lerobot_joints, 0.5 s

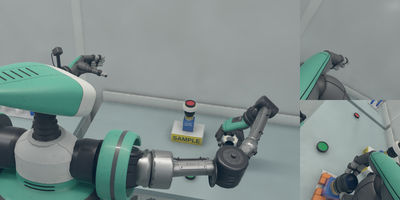R joints 67 73 -54 62 116 -96 -92, 453 -498 115, -1 -1 -100, 16 99 -1, 34, tips 15 22 124, 24 72 125, 6 70 124, -9 41 64, -21 40 57. L joints 35 -1 -19 135 14 -81 87, 483 -13 374, 37 -90 -20, -92 -38 -1, 96, tips 15 12 123, 21 -106 124, 4 -106 125, -13 -107 122, -28 -104 102. Torso joints 267. Base. Camera -754 -450 1126, 81 17 -57, 21 -98 1
{"right_j1.pos": 66.8, "right_j2.pos": 73.1, "right_j3.pos": -54.3, "right_j4.pos": 61.8, "right_j5.pos": 115.5, "right_j6.pos": -95.6, "right_j7.pos": -92.1, "right_grip.pos": 36, "right_thumb_x.pos": 14.6, "right_thumb_y.pos": 21.9, "right_thumb_z.pos": 123.9, "right_index_x.pos": 24.0, "right_index_y.pos": 72.0, "right_index_z.pos": 125.0, "right_middle_x.pos": 6.3, "right_middle_y.pos": 70.5, "right_middle_z.pos": 124.3, "right_ring_x.pos": -9.4, "right_ring_y.pos": 40.6, "right_ring_z.pos": 63.9, "right_little_x.pos": -21.0, "right_little_y.pos": 39.6, "right_little_z.pos": 57.3, "left_j1.pos": 35.1, "left_j2.pos": -1.4, "left_j3.pos": -19.2, "left_j4.pos": 134.6, "left_j5.pos": 13.7, "left_j6.pos": -80.7, "left_j7.pos": 86.6, "left_grip.pos": 100, "left_thumb_x.pos": 15.0, "left_thumb_y.pos": 12.0, "left_thumb_z.pos": 123.1, "left_index_x.pos": 21.1, "left_index_y.pos": -105.6, "left_index_z.pos": 124.2, "left_middle_x.pos": 4.0, "left_middle_y.pos": -106.2, "left_middle_z.pos": 125.3, "left_ring_x.pos": -12.6, "left_ring_y.pos": -106.9, "left_ring_z.pos": 121.5, "left_little_x.pos": -28.1, "left_little_y.pos": -104.4, "left_little_z.pos": 102.2, "t1.pos": 267.4, "forward.pos": 0.0, "left.pos": 0.0, "turn_left.pos": 0.0}

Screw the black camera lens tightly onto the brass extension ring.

{"right_j1.pos": 52.5, "right_j2.pos": 98.5, "right_j3.pos": -55.7, "right_j4.pos": 96.0, "right_j5.pos": 112.2, "right_j6.pos": -47.5, "right_j7.pos": -30.1, "right_grip.pos": 21, "right_thumb_x.pos": 16.6, "right_thumb_y.pos": 30.9, "right_thumb_z.pos": 122.6, "right_index_x.pos": 22.9, "right_index_y.pos": 66.0, "right_index_z.pos": 124.4, "right_middle_x.pos": 6.3, "right_middle_y.pos": 66.5, "right_middle_z.pos": 124.1, "right_ring_x.pos": -9.8, "right_ring_y.pos": 40.5, "right_ring_z.pos": 59.3, "right_little_x.pos": -20.7, "right_little_y.pos": 39.6, "right_little_z.pos": 53.8, "left_j1.pos": 35.2, "left_j2.pos": -1.4, "left_j3.pos": -19.2, "left_j4.pos": 134.6, "left_j5.pos": 13.7, "left_j6.pos": -80.8, "left_j7.pos": 86.7, "left_grip.pos": 100, "left_thumb_x.pos": 15.0, "left_thumb_y.pos": 12.0, "left_thumb_z.pos": 123.1, "left_index_x.pos": 21.1, "left_index_y.pos": -105.6, "left_index_z.pos": 124.2, "left_middle_x.pos": 4.0, "left_middle_y.pos": -106.2, "left_middle_z.pos": 125.3, "left_ring_x.pos": -12.6, "left_ring_y.pos": -106.9, "left_ring_z.pos": 121.5, "left_little_x.pos": -28.1, "left_little_y.pos": -104.4, "left_little_z.pos": 102.2, "t1.pos": 267.1, "forward.pos": 0.0, "left.pos": -0.1, "turn_left.pos": 0.0}
